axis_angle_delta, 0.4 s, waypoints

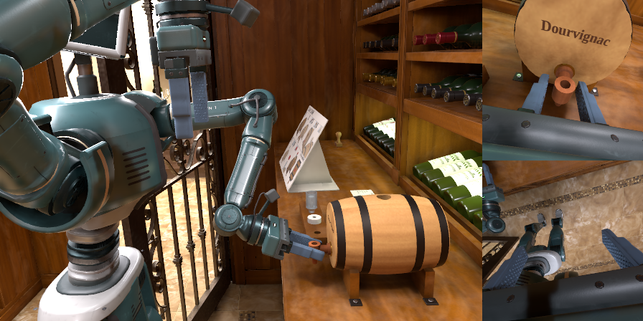R 286 -238 420, 0 0 -100, 0 -100 0, 110. L 478 29 77, 93 0 -36, 0 -100 0, 41. Base. Camera 398 -764 502, -9 96 -26, 100 8 -6

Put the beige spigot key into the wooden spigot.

right position: 0.0 0.0 0.0
left position: -0.6 0.0 0.7; rotation: -0.26 0.93 0.25 1.1; gripper: 4.7
base: 0.1 0.0 0.0
